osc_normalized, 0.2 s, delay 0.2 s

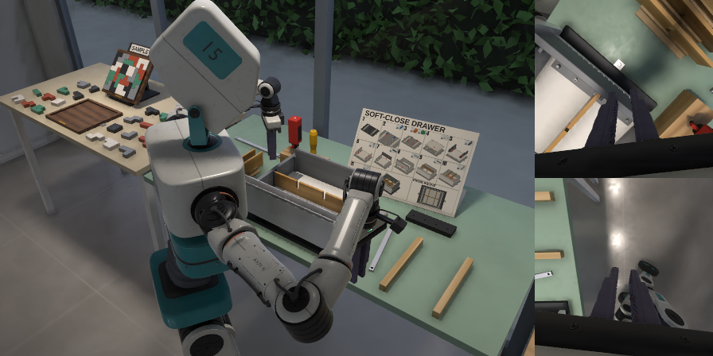R 330 -360 214, -1 0 -100, -94 -35 0, 18. L 376 331 155, 0 0 -100, 17 99 0, 21. Base. Camera -115 -1039 1027, 27 79 -56, 94 -35 -4

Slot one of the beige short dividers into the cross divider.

[0.000, 0.000, 0.000, 0.000, 0.000, 0.000, 0.72, -0.103, 0.262, -0.011, 0.006, -0.006, 0.319, 0.68, 0.000, 0.000, 0.000]
